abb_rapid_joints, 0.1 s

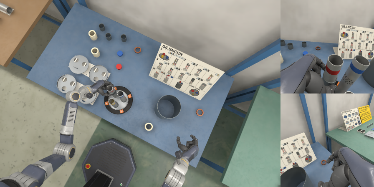R joints 61 27 -50 111 13 -75 68, 546 -324 336, 53 37 -77, 57 -82 0, 36, tips 15 11 124, 15 82 126, 6 44 74, -10 40 66, -21 39 59. L joints 6 24 14 70 43 -62 -5, 607 175 188, 12 -70 -70, -99 -16 0, 23, tips 15 -20 124, 15 -70 125, 6 -45 62, -10 -43 56, -22 -42 51. Torso joints 707. Base. Camera 494 -79 1260, 16 7 -98, 45 -89 1
T_ROB_R: MoveAbsJ [60.6,27.5,-49.7,110.5,12.5,-75.4,68.0], vmax, fine, tool0;
T_ROB_R: g_MoveTo 36.4;
T_ROB_R: Set_thumb [15.2,11.3,124.2];
T_ROB_R: Set_index [15.0,81.6,125.5];
T_ROB_R: Set_middle [6.1,43.8,74.1];
T_ROB_R: Set_ring [-9.8,39.9,65.7];
T_ROB_R: Set_little [-21.0,38.6,59.2];
T_ROB_L: MoveAbsJ [5.6,24.0,13.9,70.1,42.8,-61.8,-4.7], vmax, fine, tool0;
T_ROB_L: g_MoveTo 22.5;
T_ROB_L: Set_thumb [14.5,-20.1,124.1];
T_ROB_L: Set_index [14.6,-70.1,124.9];
T_ROB_L: Set_middle [6.2,-45.1,62.5];
T_ROB_L: Set_ring [-9.9,-43.1,55.7];
T_ROB_L: Set_little [-21.9,-42.1,50.6];
Set_torso [706.7];
Set_base [0.0,0.0,0.0];

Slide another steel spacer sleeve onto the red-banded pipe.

T_ROB_R: Set_thumb [15.3,11.4,124.2];
T_ROB_R: Set_index [15.0,81.3,125.5];
T_ROB_R: Set_middle [6.1,43.9,73.6];
T_ROB_R: Set_ring [-9.8,40.0,65.9];
T_ROB_R: Set_little [-21.1,38.8,58.8];
T_ROB_L: MoveAbsJ [5.6,23.4,14.2,64.4,45.3,-57.5,-10.0], vmax, fine, tool0;
T_ROB_L: g_MoveTo 7.5;
T_ROB_L: Set_thumb [15.7,-37.5,120.0];
T_ROB_L: Set_index [17.2,-54.0,120.7];
T_ROB_L: Set_middle [6.3,-44.3,63.2];
T_ROB_L: Set_ring [-10.0,-43.3,55.7];
T_ROB_L: Set_little [-21.6,-42.1,50.5];
Set_base [0.1,-0.1,0.0];
